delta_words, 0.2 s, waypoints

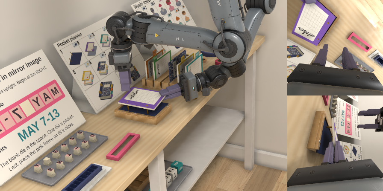R 10 704 1477, -95 14 -28, -9 -98 -19, 7. L -113 609 1384, 0 100 0, -5 0 -100, 42. Base. Camera 770, -4 43 90, 100 9 0

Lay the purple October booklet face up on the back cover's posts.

R down 20 tipnear 1 close 7 L up 1 cw 1 B500500500
